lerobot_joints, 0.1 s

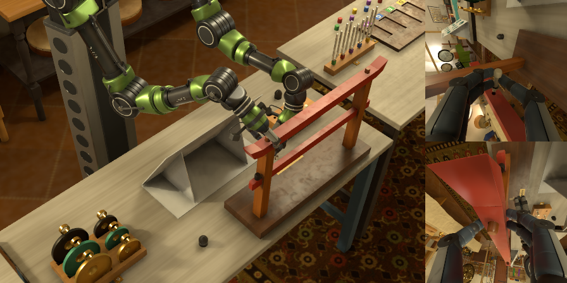R joints -6 20 106 -2 -70 -148, 670 -131 367, 31 35 -88, -92 34 -19, 31, tips 0 -24 145, 12 24 146, -12 24 147. L joints -10 30 63 18 -84 -86, 641 -37 219, 1 -85 -52, 13 52 -85, 5, tips 0 12 145, 12 -11 147, -12 -9 147. Torso joints 693. Base. Camera 1161 -1202 1587, -37 58 -72, 84 54 1
{"right_j1.pos": -5.7, "right_j2.pos": 20.1, "right_j3.pos": 105.6, "right_j4.pos": -2.0, "right_j5.pos": -69.9, "right_j6.pos": -147.6, "right_grip.pos": 24, "right_thumb_x.pos": 0.0, "right_thumb_y.pos": -23.8, "right_thumb_z.pos": 144.8, "right_index_x.pos": 11.5, "right_index_y.pos": 23.9, "right_index_z.pos": 146.3, "right_middle_x.pos": -11.5, "right_middle_y.pos": 23.9, "right_middle_z.pos": 146.6, "left_j1.pos": -9.6, "left_j2.pos": 29.9, "left_j3.pos": 62.5, "left_j4.pos": 18.3, "left_j5.pos": -84.3, "left_j6.pos": -85.6, "left_grip.pos": 4, "left_thumb_x.pos": 0.0, "left_thumb_y.pos": 11.8, "left_thumb_z.pos": 145.2, "left_index_x.pos": 11.5, "left_index_y.pos": -10.7, "left_index_z.pos": 146.8, "left_middle_x.pos": -11.5, "left_middle_y.pos": -9.5, "left_middle_z.pos": 146.6, "t1.pos": 693.3, "forward.pos": 0.0, "left.pos": 0.0, "turn_left.pos": 0.0}

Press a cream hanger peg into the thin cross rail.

{"right_j1.pos": -5.7, "right_j2.pos": 20.1, "right_j3.pos": 105.7, "right_j4.pos": -2.1, "right_j5.pos": -69.8, "right_j6.pos": -147.6, "right_grip.pos": 12, "right_thumb_x.pos": 0.0, "right_thumb_y.pos": -13.7, "right_thumb_z.pos": 142.2, "right_index_x.pos": 11.5, "right_index_y.pos": 15.4, "right_index_z.pos": 144.4, "right_middle_x.pos": -11.5, "right_middle_y.pos": 15.2, "right_middle_z.pos": 144.6, "left_j1.pos": -9.9, "left_j2.pos": 30.9, "left_j3.pos": 61.9, "left_j4.pos": 17.5, "left_j5.pos": -85.6, "left_j6.pos": -83.3, "left_grip.pos": 0, "left_thumb_x.pos": 0.0, "left_thumb_y.pos": 0.1, "left_thumb_z.pos": 140.7, "left_index_x.pos": 11.5, "left_index_y.pos": -1.2, "left_index_z.pos": 143.2, "left_middle_x.pos": -11.5, "left_middle_y.pos": -1.7, "left_middle_z.pos": 143.2, "t1.pos": 693.3, "forward.pos": 0.1, "left.pos": 0.1, "turn_left.pos": 0.0}
